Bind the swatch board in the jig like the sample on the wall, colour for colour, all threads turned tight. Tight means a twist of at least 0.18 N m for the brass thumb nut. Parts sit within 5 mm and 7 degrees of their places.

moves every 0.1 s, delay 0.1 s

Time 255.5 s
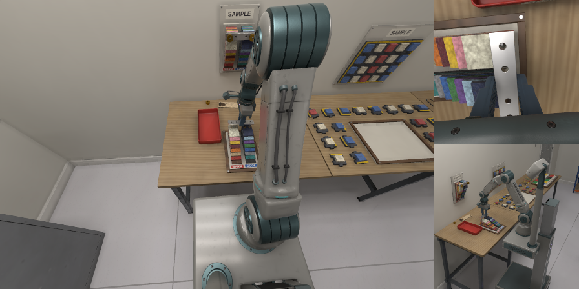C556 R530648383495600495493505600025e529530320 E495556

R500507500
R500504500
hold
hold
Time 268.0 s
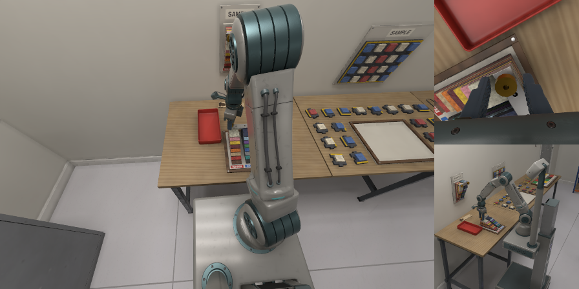C556 R518651382501600500522500598040e520530319 E495556

R501500500500440500500
R500500500500440500500
R500500500500440500500
R500500500500441500500e513500502
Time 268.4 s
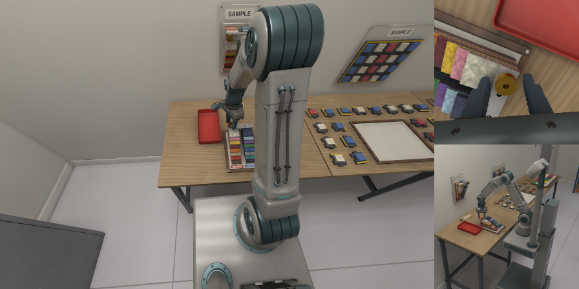C556 R518651382501600500439500579040e527529320 E495556

R500500500500443500500
R500500500500452500500
R501500500500465500460e516501503
R500500500500481500500
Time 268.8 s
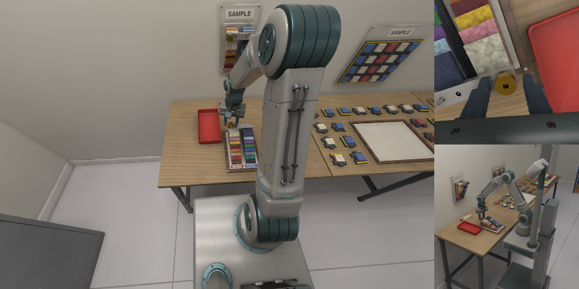C556 R518651382500600500400500506039e534530321 E495556

hold
hold
R500500500500503500500
R500500500500516500500
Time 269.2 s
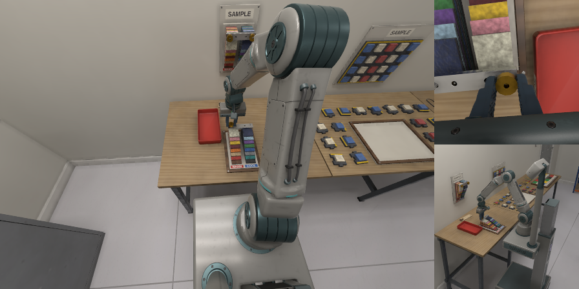C556 R518651382500600500400500495025e535530321 E495556

R500500500500532500500
R500500500500546500500
R500500500500555501500
R500500500500558501500
